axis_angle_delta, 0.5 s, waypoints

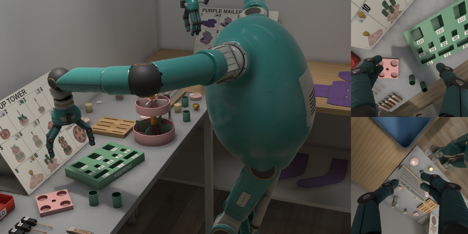R 338 -331 307, -1 0 -100, -72 69 1, 46, tips 0 -32 145, 12 31 147, -12 31 147. L 451 489 144, 1 -6 -100, -71 -70 4, 114, tips 0 67 146, 12 -65 147, -12 -65 146. Base. Camera -414 1702 914, 35 -84 -42, -93 -37 -4

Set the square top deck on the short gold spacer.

right position: 0.0 0.0 0.0; gripper: 4.6; thumb: 0.0 0.0 0.0; index: 0.0 0.0 0.0; middle: 0.0 0.0 0.0
left position: 0.6 12.4 -9.5; rotation: 0.90 0.23 -0.38 4.0; gripper: 11.4; thumb: 0.0 0.0 -0.1; index: 0.0 0.0 0.1; middle: 0.0 0.0 0.0
base: 0.0 0.0 0.0
